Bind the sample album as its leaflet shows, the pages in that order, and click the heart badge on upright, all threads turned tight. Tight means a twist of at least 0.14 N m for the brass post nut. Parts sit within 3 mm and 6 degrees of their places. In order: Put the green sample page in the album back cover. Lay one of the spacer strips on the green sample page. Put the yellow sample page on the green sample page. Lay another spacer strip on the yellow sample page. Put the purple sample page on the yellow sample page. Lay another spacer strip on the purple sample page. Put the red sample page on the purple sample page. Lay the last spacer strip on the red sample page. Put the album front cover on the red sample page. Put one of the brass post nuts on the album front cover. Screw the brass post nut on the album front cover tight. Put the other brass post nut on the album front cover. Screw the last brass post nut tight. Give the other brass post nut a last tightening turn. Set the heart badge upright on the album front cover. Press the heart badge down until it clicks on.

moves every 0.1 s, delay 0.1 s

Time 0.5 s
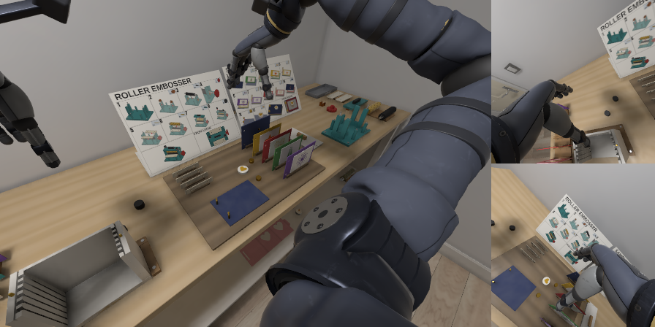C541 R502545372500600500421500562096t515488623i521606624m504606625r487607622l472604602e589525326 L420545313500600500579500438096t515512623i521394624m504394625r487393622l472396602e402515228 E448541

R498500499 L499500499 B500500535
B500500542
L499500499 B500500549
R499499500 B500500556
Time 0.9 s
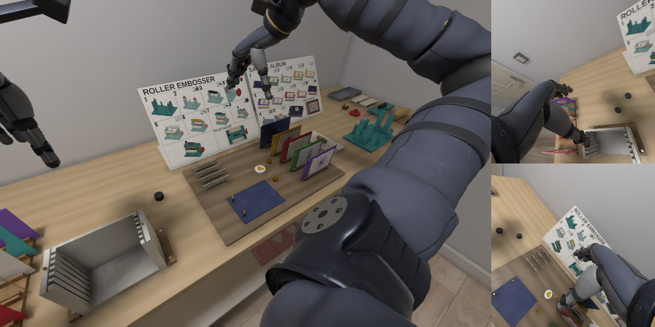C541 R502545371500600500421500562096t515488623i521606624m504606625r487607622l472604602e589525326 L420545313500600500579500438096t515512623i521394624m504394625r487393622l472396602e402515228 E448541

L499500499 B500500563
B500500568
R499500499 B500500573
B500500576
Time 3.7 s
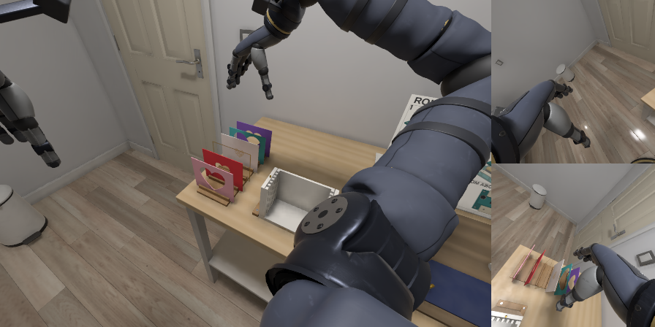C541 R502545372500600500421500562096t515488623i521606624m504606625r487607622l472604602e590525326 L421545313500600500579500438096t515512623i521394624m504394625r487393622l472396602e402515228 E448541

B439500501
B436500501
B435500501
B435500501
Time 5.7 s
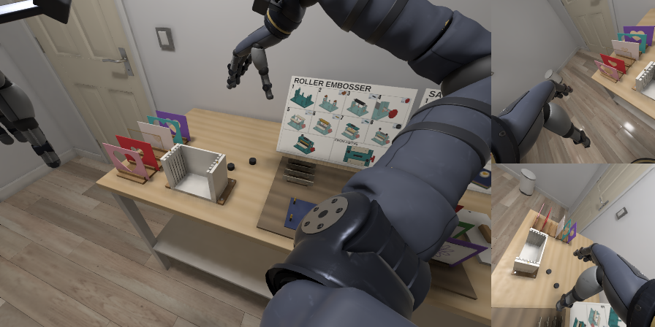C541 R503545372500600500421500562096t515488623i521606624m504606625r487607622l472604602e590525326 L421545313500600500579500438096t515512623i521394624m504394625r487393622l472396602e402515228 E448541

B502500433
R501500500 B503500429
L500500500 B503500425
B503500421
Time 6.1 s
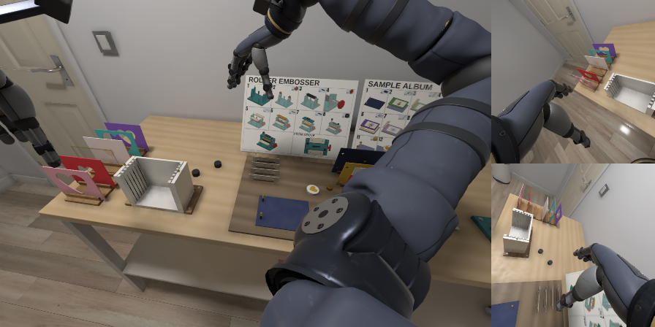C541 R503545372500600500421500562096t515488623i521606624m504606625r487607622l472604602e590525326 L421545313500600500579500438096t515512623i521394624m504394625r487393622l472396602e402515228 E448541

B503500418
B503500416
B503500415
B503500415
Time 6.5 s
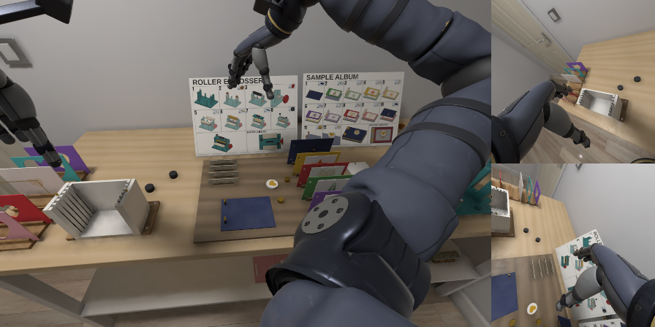C541 R503545372500600500421500562096t515488623i521606624m504606625r487607622l472604602e590525326 L421545313500600500579500438096t515512623i521394624m504394625r487393622l472396602e402515228 E448541

B503500415
B503500415
B503500416
B503500418
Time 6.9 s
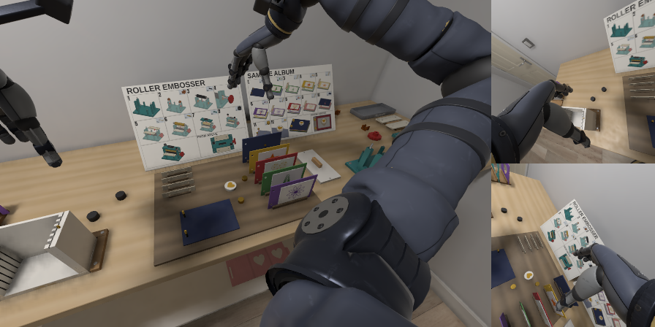C541 R503545372500600500421500562096t515488623i521606624m504606625r487607622l472604602e590525326 L421545313500600500579500438096t515512623i521394624m504394625r487393622l472396602e402515228 E448541

B503500421
B503500425
B503500429
B503500434
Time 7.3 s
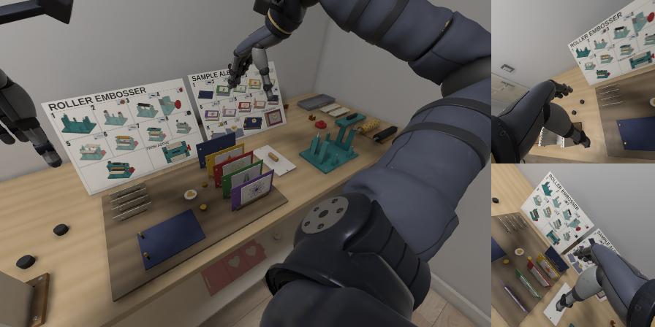C541 R503545372500600500421500562096t515488623i521606624m504606625r487607622l472604602e590525326 L421545313500600500579500438096t515512623i521394624m504394625r487393622l472396602e402515228 E448541

B503500439
B502500444
B502500450
B502500457
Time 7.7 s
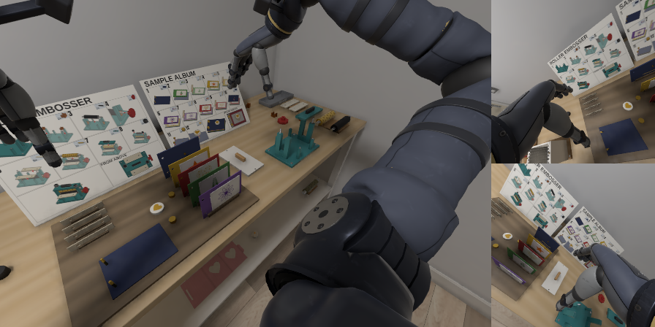C541 R503545372500600500421500562096t515488623i521606624m504606625r487607622l472604602e590525326 L421545313500600500579500438096t515512623i521394624m504394625r487393622l472396602e402515228 E448541

R499499499 L499500499 B501500464
B501500471
R499500499 B501500478
L499499499 B501500485
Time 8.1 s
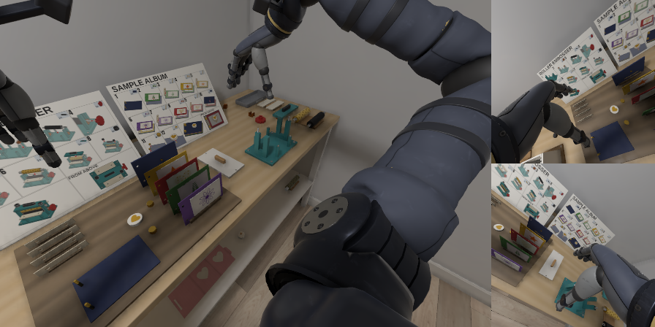C541 R503545372500600500421500562096t515488623i521606624m504606625r487607622l472604602e590525326 L421545313500600500579500438096t515512623i521394624m504394625r487393622l472396602e402515228 E448541

R498500500 B500500493
L499500499
hold
L500500499
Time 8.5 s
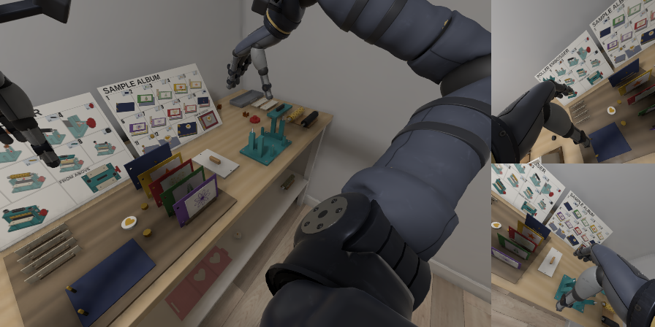C541 R502545372500600500421500562096t515488623i521606624m504606625r487607622l472604602e590525326 L420545313500600500579500438096t515512623i521394624m504394625r487393622l472396602e402515228 E448541

hold
hold
hold
E512501
E538505
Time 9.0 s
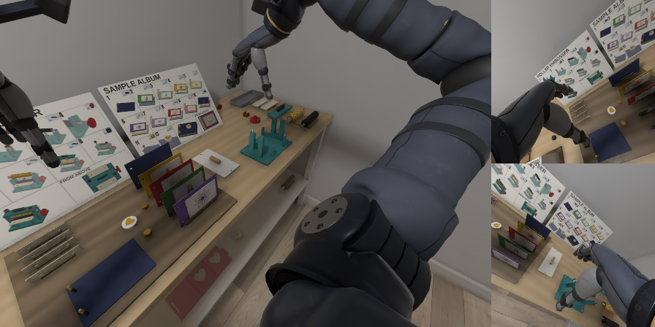C541 R503545372500600500422500562096t515488623i521606624m504606625r487607622l472604602e590525325 L421545313500600500578500438096t515512623i521394624m504394625r487393622l472396602e402515229 E448541

E572509
E602512
E619514
E618514
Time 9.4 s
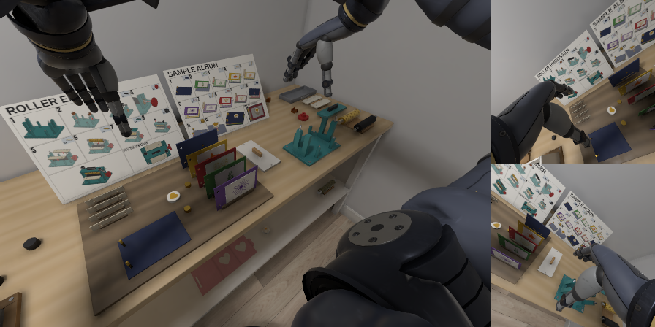C543 R554544361500600500449500586096t515488623i521606624m504606625r487607622l472604602e619524287 L456544337500600500551500414096t515512623i521394624m504394625r487393622l472396602e408514264 E469543

E599512
E565508
hold
hold
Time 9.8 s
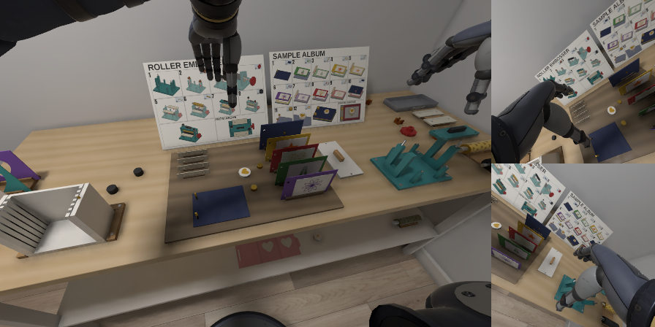C545 R595543336500600500481500598096t515488623i521606624m504606625r487607622l472604602e631523244 L495543345500600500519500402096t515512623i521394624m504394625r487393622l472396602e425513294 E489546

hold
hold
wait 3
R500496500e500497500 L500496500e500497500
R500489500e500489500 L500489500e500489500
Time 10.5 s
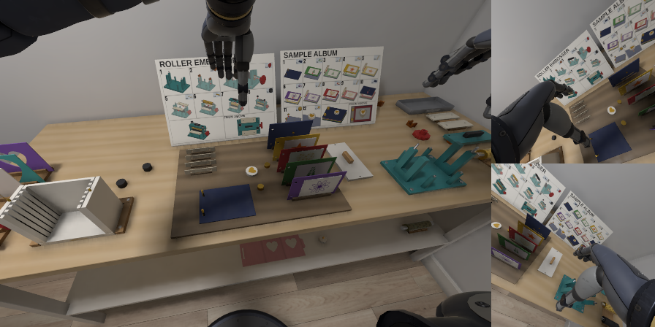C546 R596543335500600500483500598096t515488623i521606624m504606625r487607622l472604602e631523242 L496543346500600500517500402096t515512623i521394624m504394625r487393622l472396602e426513295 E490546

R500481500e500481500 L500481500e500481500
R499475499e500477500 L499475499e500477499
R499473499e499476501 L499473499e501477499
R500476500e499478501 L500476500e501478499
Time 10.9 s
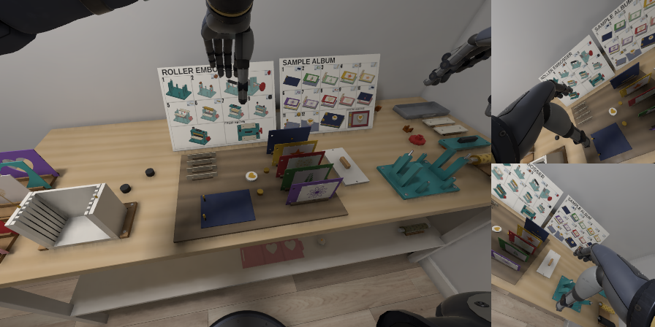C546 R596541335500600500482500598096t515488623i521606624m504606625r487607622l472604602e631523243 L496541346500600500517500402096t515512623i521394624m504394625r487393622l472396602e426512295 E490546

R500480500e500480500 L500480500e500480500
R500481500e500480500 L500481500e500480500
R500482500e501481500 L500482500e499481501
R500487500e501484499 L500488500e499484502
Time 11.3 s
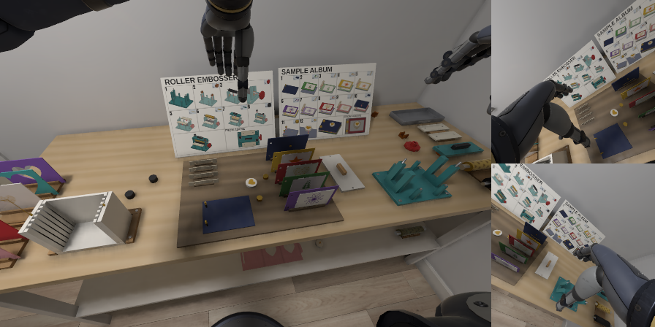C546 R596541335500600500483500598096t515488623i521606624m504606625r487607622l472604602e631523243 L496542346500600500517500402096t515512623i521394624m504394625r487393622l472396602e426512295 E490546

hold
hold
hold
hold
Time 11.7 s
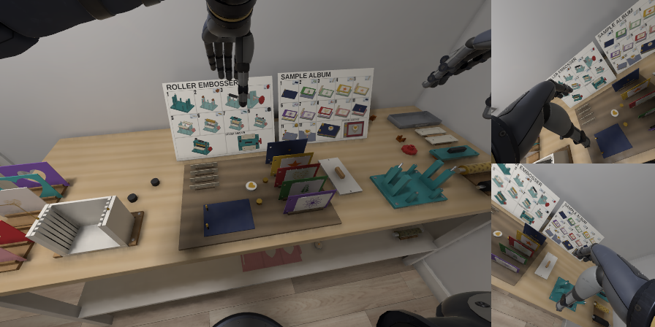C546 R596543335500600500483500598096t515488623i521606624m504606625r487607622l472604602e631523242 L496543346500600500517500402096t515512623i521394624m504394625r487393622l472396602e426513295 E490546

hold
hold
Li501500500r500505501
Lm501500500r500528499l501515506
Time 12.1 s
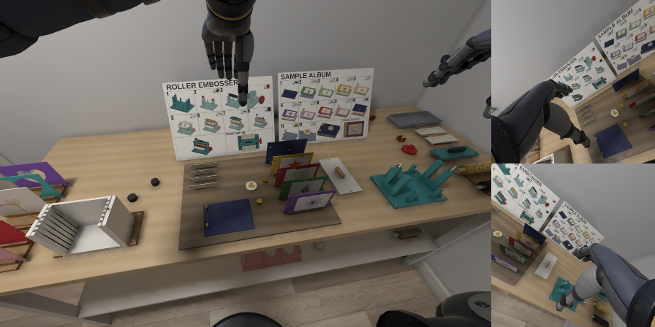C546 R596543335500600500483500598096t515488623i521606624m504606625r487607622l472604602e631523242 L496543346500600500517500402096t515512623i521394624m504394625r487394622l472396602e426513295 E490546

Li502500500m502500500r501560478l505546502
Lr502558452l507563477
Lr504533448l506546454
Lr502507467l503517460
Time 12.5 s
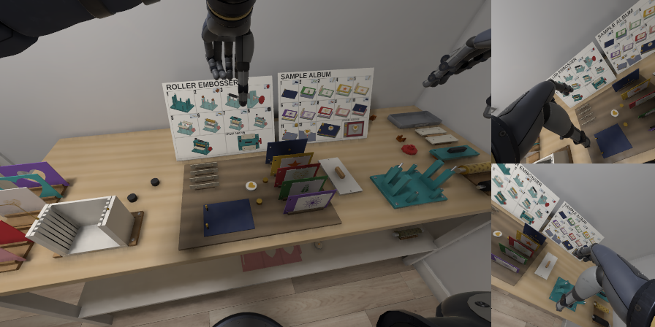C546 R596543335500600500483500598096t515488623i521606624m504606625r487607622l472604602e631523242 L496543346500600500517500402096t515512623i523394624m506394625r490460578l478461582e426513295 E490546

Ll501500479
Lr500500498
Lr500500499
Ri501500500r500495501 Ll500500498
Rm501500500r500472499l501485506
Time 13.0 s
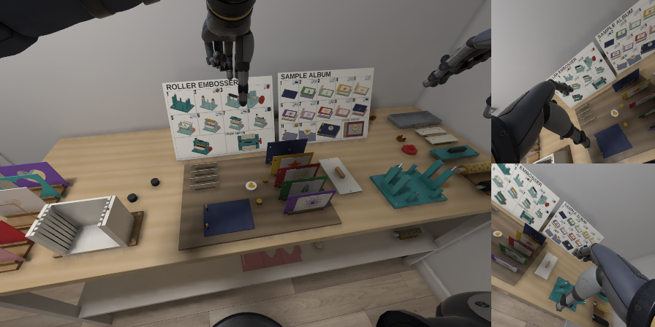C546 R596543335500600500483500598096t515488623i521606624m504606625r487607622l472604602e631523242 L496543346500600500517500402096t515512623i523394624m506394625r490460566l479461561e426513295 E490546

Ri502500500m502500500r501440477l505454502
Rr502442452l507437477
Rr505468448l506454454
Rr502494469l504483460
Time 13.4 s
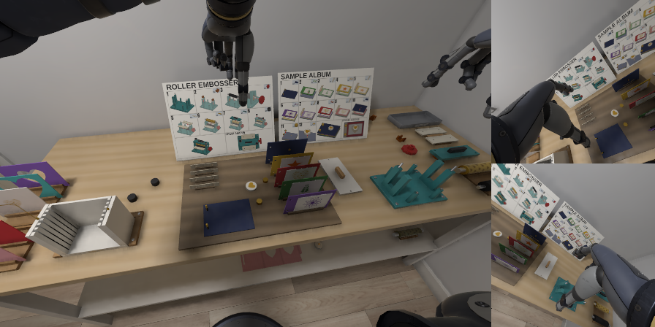C546 R596543335500600500483500598096t515488623i523605624m506606625r490542587l477545593e631523242 L496543346500600500517500402096t515512623i523394624m506394625r490460566l478461560e426513295 E490546

Rr500500490l501499481
Rr500500498l500501494
Rr500500498l500501497
Rl500501497 L501501499499500498500
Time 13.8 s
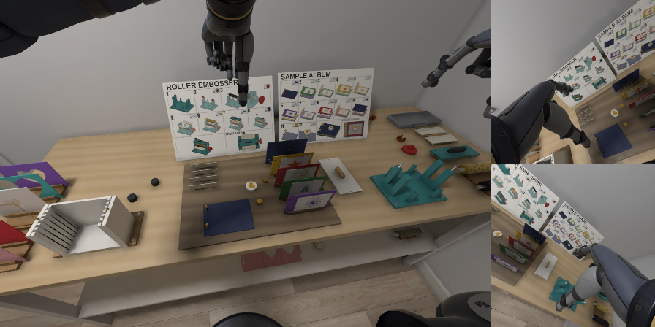C546 R596543335500600500483500598096t515488623i523606624m506606625r490540567l478539562e631523242 L496543346500600500517500402096t515512623i523394624m506394625r490460566l478461560e426513295 E490546

Rr500500499 L505503498498500495500
Rl501500499 L509506496496499492500e498504502
L513508494494498488500e497504502
L518509492492498484500e495507503
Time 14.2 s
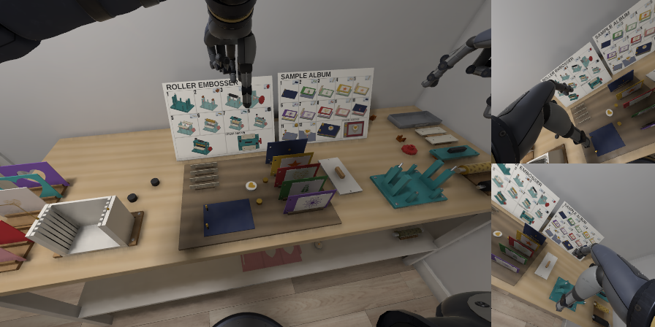C546 R596543335500600500483500598096t515488623i523606624m506606625r490540566l479539560e631523242 L500545344509600496518494402096t515512623i523394624m506394625r490460566l478461560e425515296 E490546

L522510489489497480500e494510504
L525509487486495476500e494513505
L529506484483493473500e493515505
L531502482479491471500e493517506
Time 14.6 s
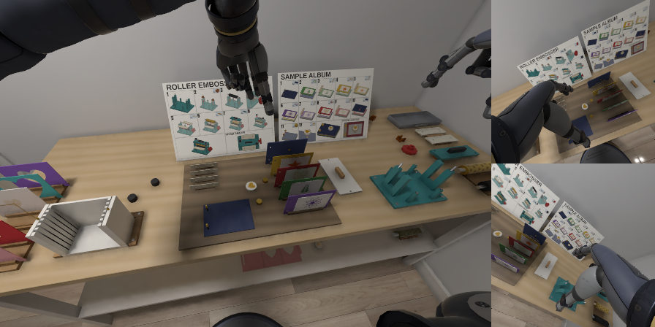C546 R596543335500600500483500598096t515488623i523606624m506606625r490540566l479539560e631523242 L511549339540590480518471406096t515512623i523394624m506394625r490460566l478461560e422520298 E490546

L532496480475489468500e491519506
L531490480470487466500e489521505
L529482481465485465500e489523505
L525474485460483465500e489525505
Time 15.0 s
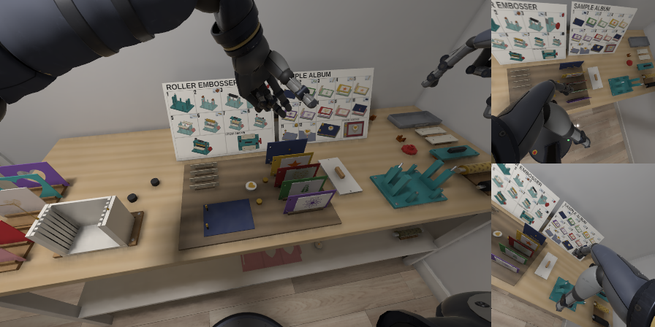C546 R596543335500600500483500598096t515488623i523606624m506606625r490540566l479539560e631523242 L526544330579549463510431429096t515512623i523394624m506394625r490460566l478461560e418528300 E490546

L519468491454482465500e488527504
L512462499449481465500e487528503
L505459507445481466500e488527502
L499457513443482468500e489521500
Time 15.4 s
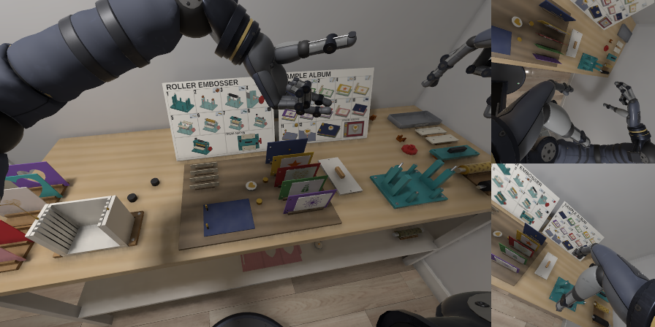C546 R596543335500600500483500598096t515488623i523606624m506606625r490540566l479539560e631523242 L534528328596480479477403489096t515512623i523394624m506394625r490460566l478461560e414539301 E490546

L495459517443483471500e489515498
L491463520443485473500e490508497
L488471524442487473500e491506497
L483480529440488473500
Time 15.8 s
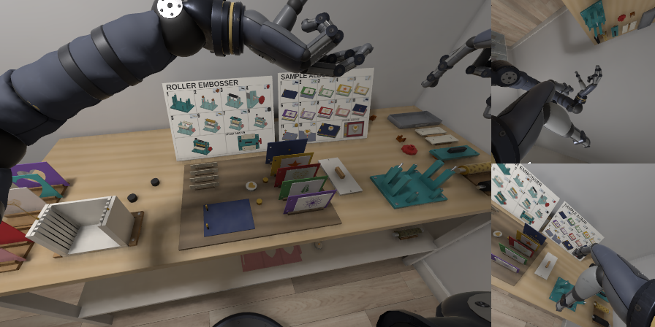C546 R596543335500600500483500598096t515488623i523606624m506606625r490540566l479539560e631523242 L531510337577448536437440549096t515512623i523394624m506394625r490460566l478461560e410542300 E490546

L479489532440488473500
L475498533444488474500
L470505533450486475500
L467512532455484477500
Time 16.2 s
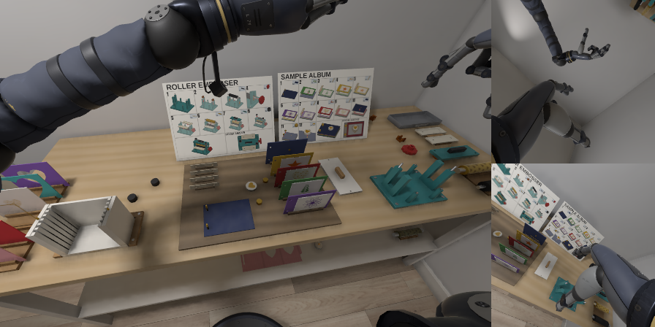C546 R596543335500600500483500598096t515488623i523606624m506606625r490540566l479539560e631523242 L521507353550476583418519554096t515512623i523394624m506394625r490460566l478461560e405544298 E490546

L464520530458483479500
L464527525460483480500
L464533519461482481500e490508495
L465539513463482483500e491506495
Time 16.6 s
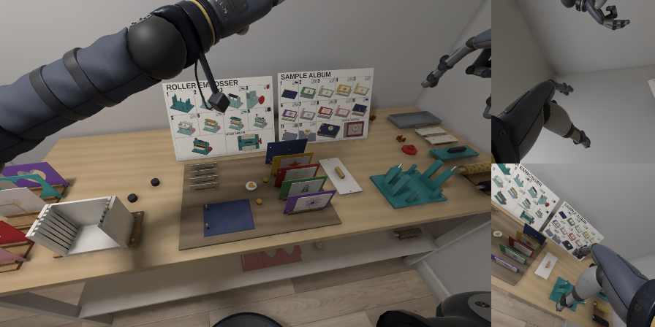C546 R596543335500600500483500598096t515488623i523606624m506606625r490540566l479539560e631523242 L505519366527522594424565507096t515512623i523394624m506394625r490460566l478461560e401548296 E490546

L465542507464481485500e491506495
L466544500465481487500e492504495
L468544494467481489500e492504495
L470543489470482491500e493502495
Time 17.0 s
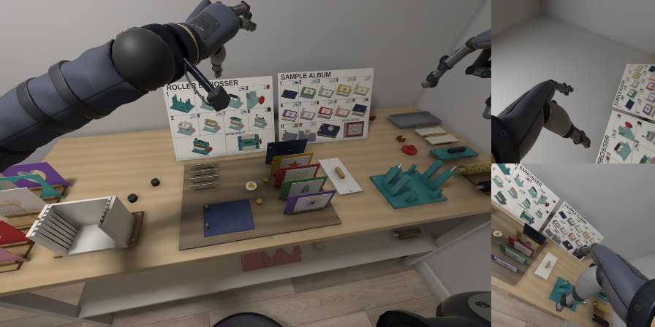C546 R596543335500600500483500598096t515488623i523606624m506606625r490540566l479539560e631523242 L490539367512564576446569452096t515512623i523394624m506394625r490460566l478461560e397550294 E490546

L471541486472482492500
L472539483474482494500
L473538482476482495500
L472536482478481496500
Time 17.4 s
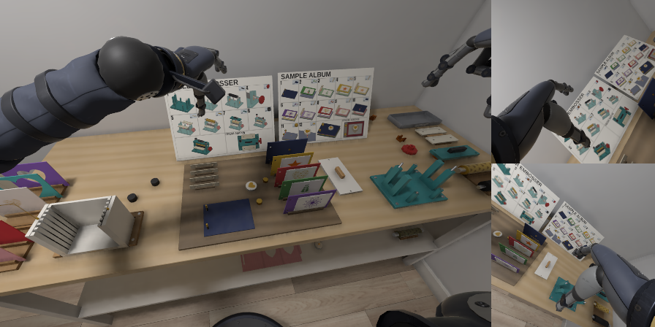C546 R596543335500600500483500598096t515488623i523606624m506606625r490540566l479539560e631523242 L477557359505588547470546417096t515512623i523394624m506394625r490460566l478461560e394553292 E490546

L473534483480481497500e495502496
L475531484482482497500e495501496
L478526485485483498500e495502496
L481522486488485499500e496503497
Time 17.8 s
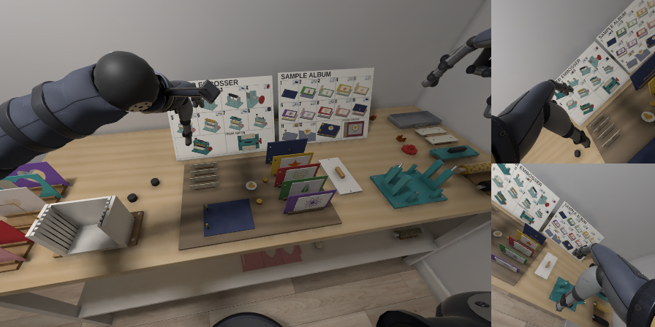C546 R596543335500600500483500598096t515488623i523606624m506606625r490540566l479539560e631523242 L466572351501598521498521402096t515512623i523394624m506394625r490460566l478461560e391554290 E490546

L484518488490488500500e498502499
L488513491493491500500
L492509494495494500500
L495505496497496501500
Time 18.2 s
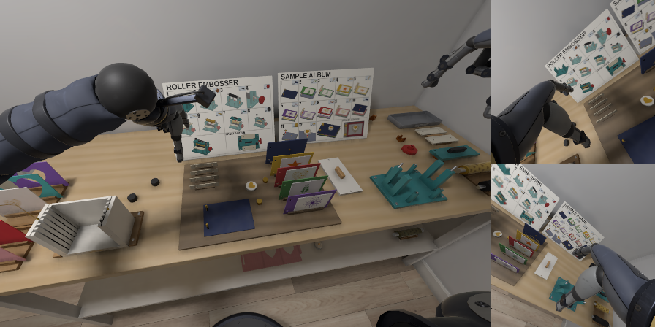C546 R596543335500600500483500598096t515488623i523606624m506606625r490540566l479539560e631523242 L459579346500600509514509401096t515512623i523394624m506394625r490460566l478461560e390555289 E490546

hold
hold
hold
hold
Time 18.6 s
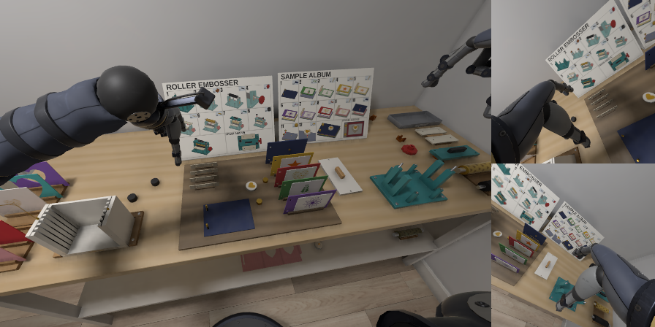C546 R596543335500600500483500598096t515488623i523606624m506606625r490540566l479539560e631523242 L458580345498600507517507402096t515512623i523394624m506394625r490460566l478461560e390555289 E490546

R496506501500500502500t500507501i500489501m500492500 L500504501t500493501i500511501m500508500
R493514503499500504500t500512501i500485501m500488500 L501509503t500488501i500515501m500512500
R490522506499500505500t500512501i501487500m500488500 L502515505t500488501i501513500m500512500
R488526508499500506500t500512500i501489500m500488500 L503518506t500488500i501511500m500512500
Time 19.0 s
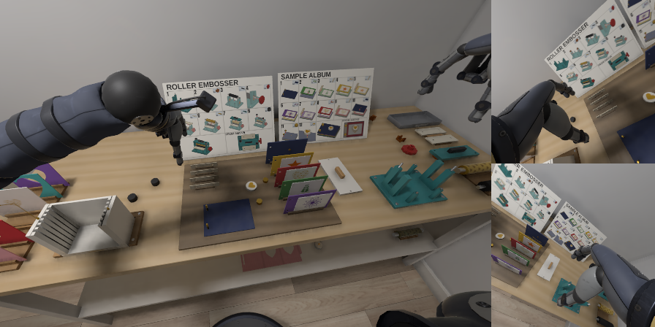C546 R594548336495600499483500598079t515499624i523591625m506595625r490540566l479539560e632526244 L459584346498600507517507402079t515501624i523409625m506405625r490460566l478461560e391557289 E490546

R486528508499500507500t500513500i500488500m500488500 L503519506t500488500i500512500m500512500
R486528507499500508500t500513500i500488500m500488500 L502519506t500487500i500512500m500512500
R486528507499500508500t500512500i500488500m501488500 L502519506t500488500i500512500m500512500
R486528507498500507500t500511500i500488500m501488500 L503519506t500489500i500512500m500512500
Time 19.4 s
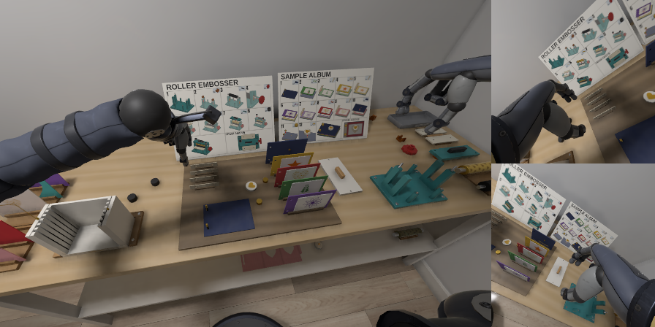C546 R587560339484599498482500598050t515514624i524577625m506580625r490540566l479539560e634532247 L460592349498600507517507402050t515486624i524423625m506420625r490460566l478461560e392562290 E490546

R487528508498501507500t500510500i500488500m500488500 L503519506t500490500i500512500m500512500
R487528508499501507500t500509500i500495500m500488500 L502519506t500491500i500512500m500512500
R486528507499500508500t500510500i500494500m500495500 L502519506500500499500t500490500i500505500m500512500e501505500
R486528507499500508500t500503500m500495500 L502519506t500490500i500505500m501505500e501505500
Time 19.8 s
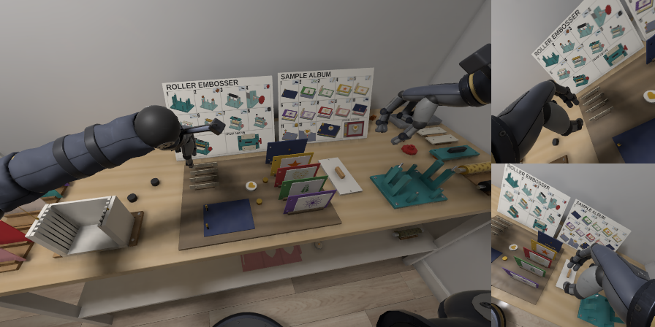C546 R581572342474596495483500599026t515526625i524566626m507566625r490540566l479539560e635536250 L461600352499600507517507402023t515475625i524437626m506435626r490460566l478461560e393565290 E490546

R486528507499500507500t500504500i500497500m500497500 L502518506t500499500i500502500e502509500
R487528507499500507500t500503499i500498499m500497499 L503519506t501492498i499507499m500505498r500500499l500500499e504511501
R486529508499500507500t501510498i499495499m500495498r500500498l500500498 L503520506t500497500i500501500m500503500r500500501l501500500
R486529508499501507500t500501500i500499500m500499500r500499500l500499500 L503519506t501493498i499503499m500503499r499500500
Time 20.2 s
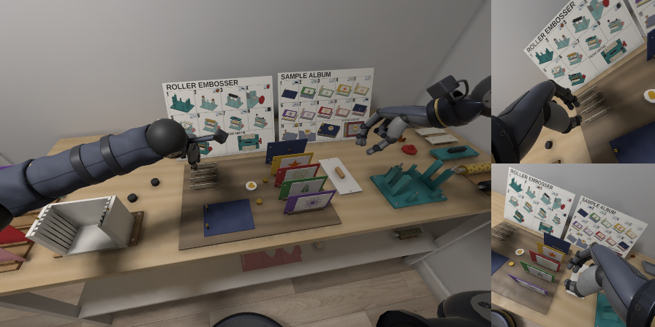C546 R575584346463593493483500599016t515531624i524561625m506562625r490540566l479539559e636541254 L462608354499600507517507402010t516467624i523442625m506441625r490460565l479461559e394569290 E490546

R486528507499501508500t500504499i500498500m500497500r500500499l500500499 L502519506t501486496i499506498m500506498r500500498l500499498
R487528507499500508500t499497501i500503501m500502501r500500501l500500501 L502519506t499501500i500498500m500499500r500500501l500500501
R487528507499500507500 L502519506t499505502r500500501l500500501
R487529507499500507500 L502519506
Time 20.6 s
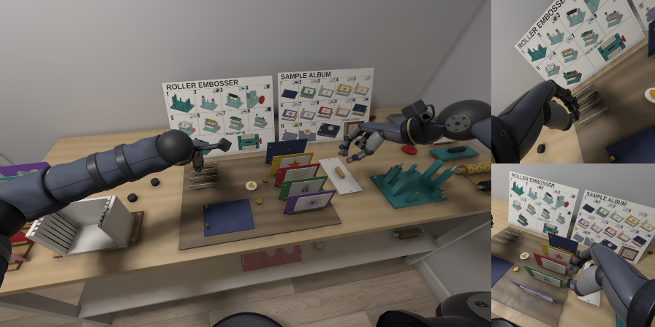C546 R569596349453588492483500599016t515532624i523562626m506562625r490540566l479539559e636548260 L463617357499600507517507402007t515464623i523441625m506441624r490460566l479461560e396574291 E490546

R489528506499500506500 L502520505500501500500
R492528504499500504500 L502522502
R496525502 L501523501e502507499
R499522500 L500522500
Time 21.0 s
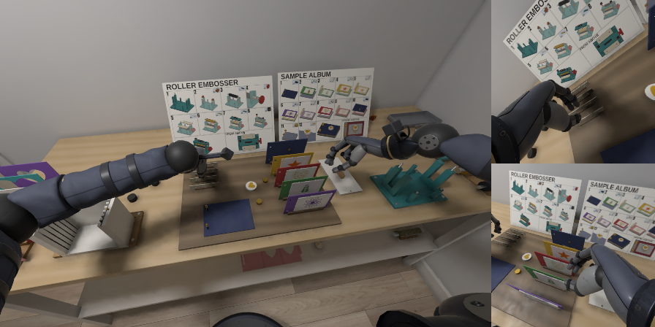C546 R565608351448585490483501599017t515531624i523563626m506563625r490540566l479539560e635554263 L464626358499600506516507401012t515467624i523440625m506440625r490460566l479461560e398578290 E490546

R500514499 L500514500
R500507499 L499506500
hold
R500500500 L500501499
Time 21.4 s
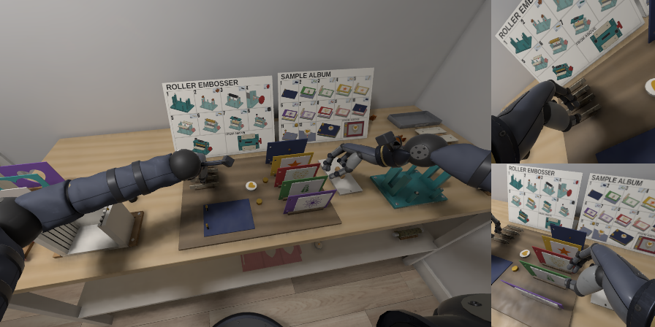C546 R565612351448585491483500599017t515531624i523563626m506563625r490540566l479539560e635555264 L464630359499600507516507401012t515467624i523440625m506440625r490460566l479461560e398579290 E490546

hold
L500500500
R500501500 L500500500
R499505499 L500505500
R497511499 L500511500
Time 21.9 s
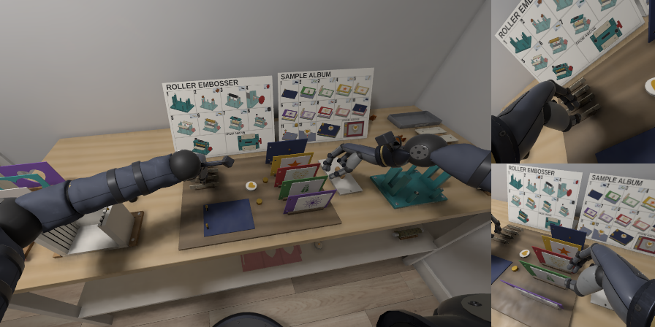C546 R565612351448585491483500599017t515531624i523563626m506563625r490540566l479539560e635556264 L464630359499600507516507401012t515467624i523440625m506440625r490460566l479461560e398580290 E490546

R494517499 L500516500
R494521499t500505500i500495500m500496500 L500517500t500495500i500503500m500503500
R495518499i500494500m500495500 L501512500i500504500m500504500
R497511499t500505500i500493499m500495500 L500505500t500495500i500504500m500504500
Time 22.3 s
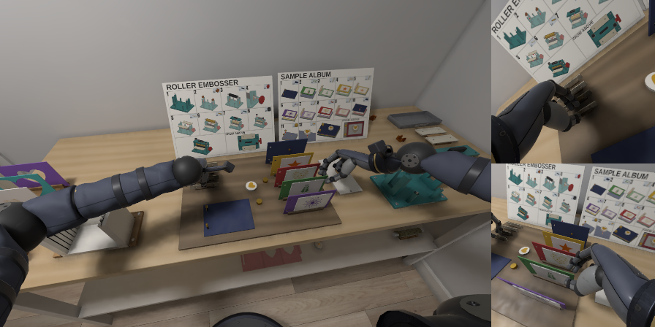C546 R563620350448585491483501599013t515533624i523561626m506561625r490540566l479539560e634560266 L464637359499600506516507401009t515465624i523441625m506441625r490460566l479461560e399583289 E490546

R499505499t500505500i500493499m500495500 Lt500495500i500505500m500504500
Rt500504500i500494500m500495500 Lt500496500i500505500m500504500
Rt500504500m500495500 L500497500t500496500i500505500m500504500
Rt500501500i500499500m500499500 L500494500t500497499i500501500m499500500
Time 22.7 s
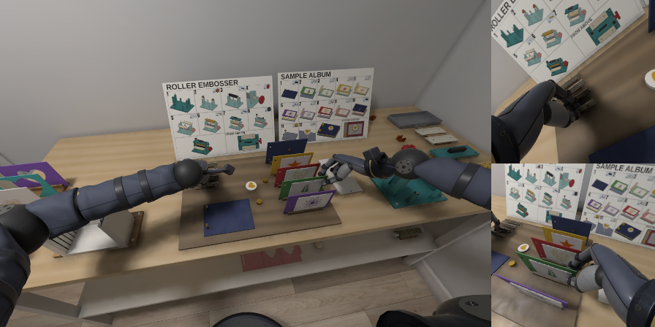C546 R562622350448585491483500599002t515537625i524554626m507555626r490540566l479539560e634560266 L464637359499600507516507401000t515461625i524446626m507446625r490460566l479461560e399583289 E490546

R499499500t501508497i499497498m500498498r500500499l500500499 L499488498499498498500t501491497i499503499m499502499r500500499l500500499
R499497500t502514495i499494497m499496497r500500497l500500497 L496483494497495496500t501485494i498505497m499505497r500500497l501500497
R499491500t502517493i498492496m499493496l501500497 L491483486493489491500t502483493i498508496m500507496
R499483500t502515495r500500497 L486486478489483487500t502485494r500500497l501500497e483495489
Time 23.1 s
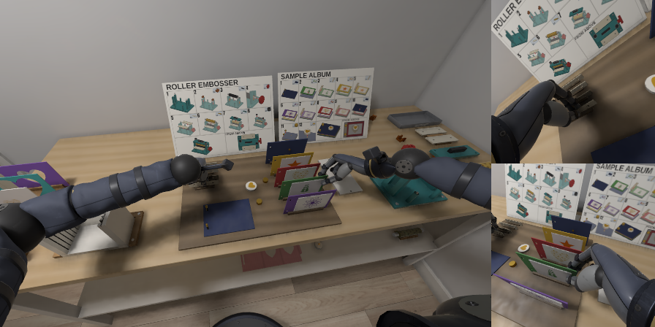C546 R562621350448585491483501599000t515539624i524553626m506554625r490540564l478539558e634560266 L463632357503600504521503402000t515458624i523446625m506446625r490460564l479461558e396582288 E490546

R493476499i498491497r500500497l501501498 L484489472487480484500m500508496r500500497l501500497
R484473497l501501498 L483489471487479483500
R471479495r500500497l500500498 L483491471486479483500r500500497l500500498
R459486493r500500497l500500498 L482491471486479483500
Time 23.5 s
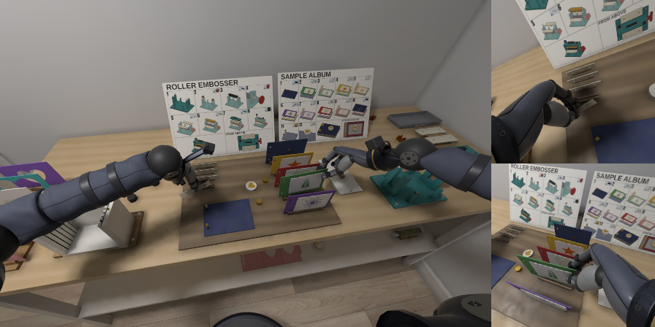C546 R558611349448585491483500599000t515539624i524553626m506554625r490540561l479540555e634560267 L457627345528596490547478414000t515458624i524446625m507446625r490460561l479461555e388582281 E490546

R452491492 L483491471486479483500r500499497l500500498
R450491492t502515494r500501498l500501498 L483491471486480483500
R449491492 L486493475488483486500
R450491492498501500500 L490495482491487489500r500499498l500499499e485496481
